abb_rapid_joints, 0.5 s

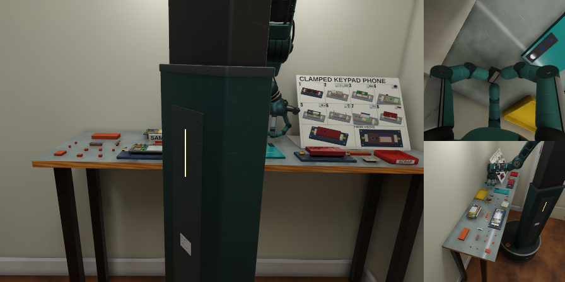R joints -50 18 57 -42 -69 -92, 392 262 19, 0 0 -100, -91 41 -1, 24, tips 0 -19 136, 18 10 137, -18 10 136. Torso joints 790. Base. Camera -434 -438 296, 57 77 -28, 81 -59 3
MoveAbsJ [-49.8,17.8,57.4,-42.0,-68.8,-92.2], vmax, fine, tool0;
g_MoveTo 23.9;
Set_thumb [0.0,-19.3,136.2];
Set_index [17.8,10.3,136.8];
Set_middle [-18.1,10.4,136.5];
Set_torso [790.4];
Set_base [0.0,0.0,0.0];

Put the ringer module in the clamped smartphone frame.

MoveAbsJ [-51.2,10.7,73.3,-40.6,-79.2,-93.5], vmax, fine, tool0;
g_MoveTo 9.2;
Set_thumb [0.0,-18.1,135.6];
Set_index [14.0,8.4,134.5];
Set_middle [-14.9,8.3,134.3];
Set_base [-0.1,0.0,0.0];
